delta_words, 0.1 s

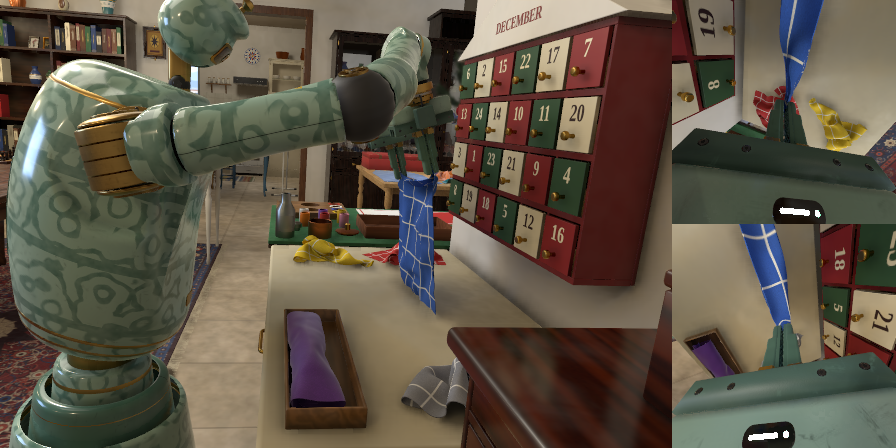R 182 79 903, 32 95 3, 94 -32 12, 2. L 158 117 1124, 31 95 3, -95 31 -9, 4. Base. Camera 1118, 1 21 98, 100 -6 0

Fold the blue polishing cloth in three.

R left 17 down 23 near 2 tipleft 1 close 2 L left 17 down 23 near 1 tipaway 0 close 1 B500500500
